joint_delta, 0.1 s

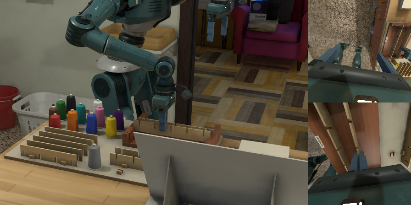R joints 45 76 -66 99 -104 72 11, 392 -431 74, 1 0 -100, 21 -98 0, 3. L joints 104 2 -89 84 -76 92 -97, 410 -75 323, 0 0 -100, 0 -100 0, 110. Torso joints 466. Base. Camera 1154 -1819 772, -47 81 -36, 86 51 3

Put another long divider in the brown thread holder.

R490488495485494488497497 B500500500
